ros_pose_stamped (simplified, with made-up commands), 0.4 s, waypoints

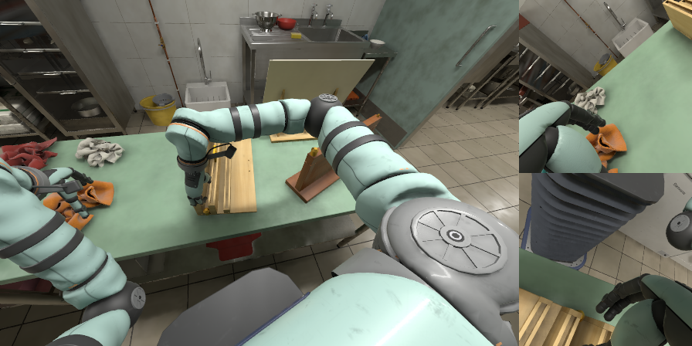R 422 -52 150, 38 -25 -89, -61 65 -45, 37, tips 13 14 104, 20 63 105, 6 64 105. L 486 200 206, -1 0 -100, -100 0 1, 81, tips 13 10 103, 18 -89 104, 3 -90 105. Base. Head -29 46. Camera 122 -39 575, 53 -33 -78, -48 -88 5
right_pose: {position: {x: 0.4220, y: -0.0520, z: 0.1499}, orientation: {x: -0.370, y: 0.899, z: -0.194, w: 0.133}}
right_gripper: {position: 0.0371}
right_thumb: {thumb_x: 0.0130, thumb_y: 0.0138, thumb_z: 0.1045}
right_index: {index_x: 0.0201, index_y: 0.0631, index_z: 0.1052}
right_middle: {middle_x: 0.0055, middle_y: 0.0640, middle_z: 0.1052}
left_pose: {position: {x: 0.4857, y: 0.1999, z: 0.2057}, orientation: {x: 0.708, y: -0.707, z: -0.006, w: 0.004}}
left_gripper: {position: 0.0806}
left_thumb: {thumb_x: 0.0127, thumb_y: 0.0103, thumb_z: 0.1033}
left_index: {index_x: 0.0178, index_y: -0.0890, index_z: 0.1043}
left_middle: {middle_x: 0.0034, middle_y: -0.0895, middle_z: 0.1052}
base: {forward: 0.0000, left: 0.0000, turn_left: 0.000}
head: {pan: -0.499, tilt: 0.800}

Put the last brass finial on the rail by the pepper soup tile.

right_pose: {position: {x: 0.4255, y: -0.0337, z: 0.1151}, orientation: {x: -0.574, y: 0.803, z: -0.115, w: 0.114}}
right_gripper: {position: 0.0357}
right_thumb: {thumb_x: 0.0125, thumb_y: 0.0147, thumb_z: 0.1044}
right_index: {index_x: 0.0196, index_y: 0.0634, index_z: 0.1052}
right_middle: {middle_x: 0.0055, middle_y: 0.0635, middle_z: 0.1053}
left_pose: {position: {x: 0.4859, y: 0.2005, z: 0.2055}, orientation: {x: 0.708, y: -0.707, z: -0.006, w: 0.004}}
